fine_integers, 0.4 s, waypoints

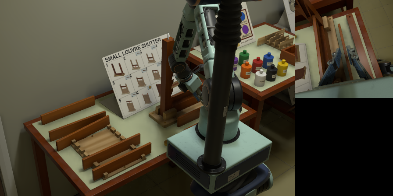R 413 -297 105, 0 -55 -84, -100 0 0, 23. Base. Camera -735 880 1169, 67 -51 -55, -60 -80 1
41268,-29728,10451,18924,-18913,5599,2295,0,0,0

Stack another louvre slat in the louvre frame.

41265,-34437,4638,18937,-18927,5625,2243,0,1,0
